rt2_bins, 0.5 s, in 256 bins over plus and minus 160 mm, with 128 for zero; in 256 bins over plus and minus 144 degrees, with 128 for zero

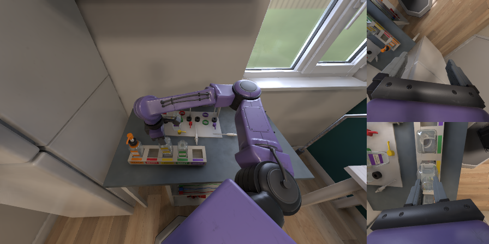R 439 -180 186, 2 -14 -99, -87 48 -8, 27. L 380 250 533, 0 0 -100, 0 100 0, 94. Base. Head -38 46. Camera 114 -49 653, 55 -43 -72, -61 -79 0

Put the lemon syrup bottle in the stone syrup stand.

0 127 131 118 129 128 128 195 128 128 128 128 128 128 0 128 128 128 128 128
